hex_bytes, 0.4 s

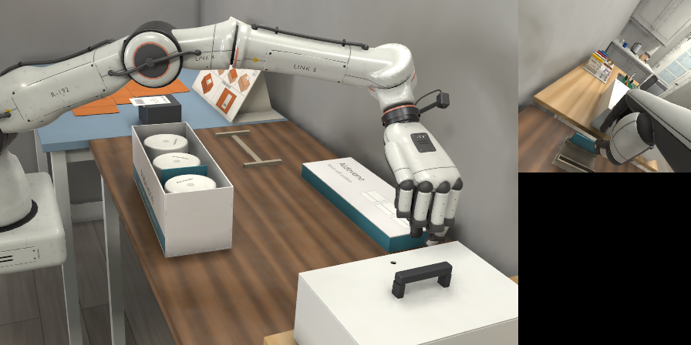R 312 516 929, 1 100 -4, 34 -4 -94, 6, tips 21 46 176, 22 85 178, 9 62 106, -14 57 94, -30 55 85. Base. Camera 655, 2 41 91, 100 -5 0

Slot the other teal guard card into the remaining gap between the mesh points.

80A7DDA268027FF7E4F4B800800800800800800800800800800800800800800800800800800
